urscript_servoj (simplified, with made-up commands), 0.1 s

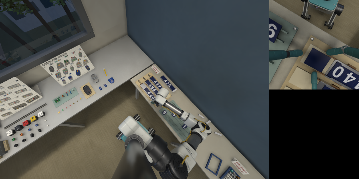R joints 59 18 -97 112 57 -89 16, 393 57 4, -1 -5 -100, 17 98 -5, 63, tips 0 -36 183, 33 20 186, -33 19 185. Torso joints 454. Base. Camera 20 36 1145, 26 25 -93, 69 -72 0
servoj([1.0354, 0.3141, -1.6988, 1.9476, 0.9945, -1.5503, 0.2855])
rq_move(164)
set_thumb([0.000, -0.036, 0.183])
set_index([0.033, 0.020, 0.186])
set_middle([-0.033, 0.019, 0.185])
set_torso([0.454])
set_base([0.000, 0.000, 0.0000])

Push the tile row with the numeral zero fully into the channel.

servoj([0.9685, 0.4549, -1.6627, 2.0597, 0.8767, -1.3483, 0.2499])
rq_move(166)
set_index([0.032, 0.018, 0.184])
set_middle([-0.032, 0.019, 0.184])
set_base([0.000, 0.000, 0.0002])
